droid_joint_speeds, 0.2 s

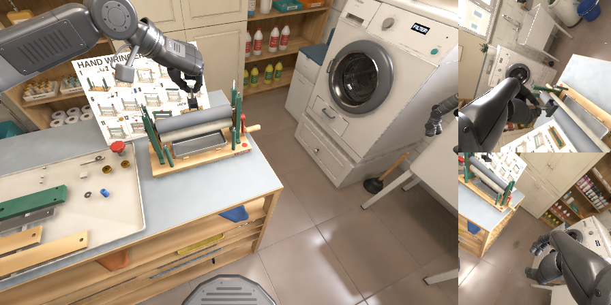R joints 76 101 -51 121 103 -73 5, 331 -401 1163, -1 0 -100, 94 34 -1, 33, tips 15 23 125, 23 71 126, 6 71 126, -10 40 66, -22 39 59. L joints 98 41 -85 92 102 -58 -42, 537 96 1131, 37 3 -93, -8 100 0, 0, tips 15 -39 124, 17 -56 126, 7 -45 63, -10 -42 56, -22 -42 51. Torso joints 349. Base. Head 0 50. Camera 72 -1 1436, 63 0 -77, 0 -100 0

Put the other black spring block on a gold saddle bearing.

[0.00, 0.00, 0.00, 0.00, 0.00, 0.00, 0.00, 0.66, 0.000, 0.000, 0.000, 0.000, 0.000, 0.000, 0.000, 0.000, 0.000, 0.000, 0.000, 0.000, 0.000, 0.000, 0.000, 0.03, -0.69, 0.07, -0.78, -0.03, -0.06, -0.03, 1.00, 0.000, 0.000, 0.000, 0.000, 0.000, 0.000, 0.000, 0.000, 0.000, 0.000, 0.000, 0.000, 0.000, 0.000, 0.000, 0.000, 0.000, 0.000, 0.00, 0.00, 0.00]
